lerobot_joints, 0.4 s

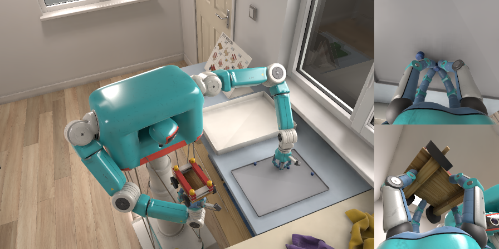R joints 33 -6 -47 57 20 98 -51, 384 0 363, 0 0 100, -100 0 0, 93, tips 0 -53 123, 39 0 123, 0 53 123, -41 0 124. L joints 22 86 -66 98 -103 46 -19, 291 542 18, 1 1 -100, 75 -66 0, 11, tips 0 13 123, 13 0 123, 0 -12 123, -13 0 123. Torso joints 533. Base. Camera 919 -254 1203, -66 31 -68, 48 88 -6
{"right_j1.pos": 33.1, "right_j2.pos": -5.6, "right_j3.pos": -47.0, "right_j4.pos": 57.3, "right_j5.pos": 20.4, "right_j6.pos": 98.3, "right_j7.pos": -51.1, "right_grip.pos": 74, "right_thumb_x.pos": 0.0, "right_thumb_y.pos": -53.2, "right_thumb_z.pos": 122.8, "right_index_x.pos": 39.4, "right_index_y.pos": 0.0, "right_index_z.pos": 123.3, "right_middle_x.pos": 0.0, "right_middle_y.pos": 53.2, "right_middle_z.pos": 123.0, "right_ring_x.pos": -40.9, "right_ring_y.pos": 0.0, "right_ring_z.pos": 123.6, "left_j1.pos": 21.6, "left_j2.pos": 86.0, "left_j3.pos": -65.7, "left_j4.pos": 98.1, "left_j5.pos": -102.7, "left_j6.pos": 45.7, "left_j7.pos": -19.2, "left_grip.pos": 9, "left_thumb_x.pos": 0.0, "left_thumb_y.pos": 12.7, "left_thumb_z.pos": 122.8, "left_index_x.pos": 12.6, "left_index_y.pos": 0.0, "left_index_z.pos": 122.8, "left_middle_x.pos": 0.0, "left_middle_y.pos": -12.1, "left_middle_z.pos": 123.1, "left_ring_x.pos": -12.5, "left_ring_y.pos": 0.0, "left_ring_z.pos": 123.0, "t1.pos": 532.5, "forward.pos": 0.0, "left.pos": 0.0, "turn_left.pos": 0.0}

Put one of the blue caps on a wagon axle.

{"right_j1.pos": 33.0, "right_j2.pos": -5.6, "right_j3.pos": -47.0, "right_j4.pos": 57.5, "right_j5.pos": 20.4, "right_j6.pos": 98.2, "right_j7.pos": -51.2, "right_grip.pos": 62, "right_thumb_x.pos": 0.0, "right_thumb_y.pos": -12.2, "right_thumb_z.pos": 113.8, "right_index_x.pos": -9.6, "right_index_y.pos": 3.0, "right_index_z.pos": 93.3, "right_middle_x.pos": 0.0, "right_middle_y.pos": -1.9, "right_middle_z.pos": 102.9, "right_ring_x.pos": 8.1, "right_ring_y.pos": 4.0, "right_ring_z.pos": 93.6, "left_j1.pos": 22.2, "left_j2.pos": 89.3, "left_j3.pos": -64.7, "left_j4.pos": 101.6, "left_j5.pos": -101.3, "left_j6.pos": 47.0, "left_j7.pos": -18.6, "left_grip.pos": 0, "left_thumb_x.pos": 0.0, "left_thumb_y.pos": 0.7, "left_thumb_z.pos": 115.8, "left_index_x.pos": -5.4, "left_index_y.pos": 0.0, "left_index_z.pos": 111.8, "left_middle_x.pos": 0.0, "left_middle_y.pos": 6.1, "left_middle_z.pos": 112.1, "left_ring_x.pos": 5.5, "left_ring_y.pos": 0.0, "left_ring_z.pos": 112.0, "t1.pos": 532.6, "forward.pos": -0.1, "left.pos": 0.1, "turn_left.pos": 0.0}
